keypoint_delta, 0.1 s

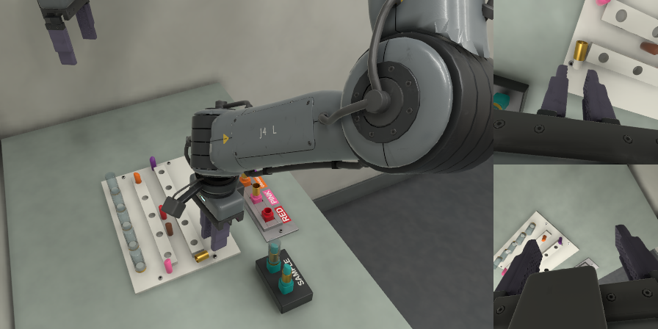R -340 404 781, 0 100 0, 11 0 99, 94. L -67 613 465, -10 99 -7, -57 0 82, 22. Base. Camera 668, -1 69 73, 100 1 0

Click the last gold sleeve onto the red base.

R500500500 L500500501501501500501501500
